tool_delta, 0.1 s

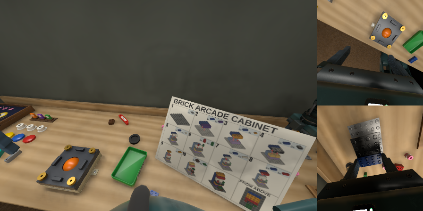R 626 437 316, 0 100 0, -16 0 -99, 62. L -435 252 147, 1 100 1, 99 -1 14, 110. Base. Camera 1354, 0 59 80, 100 0 0

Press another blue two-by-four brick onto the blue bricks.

R500500514500500500490 L500500500 B500500500
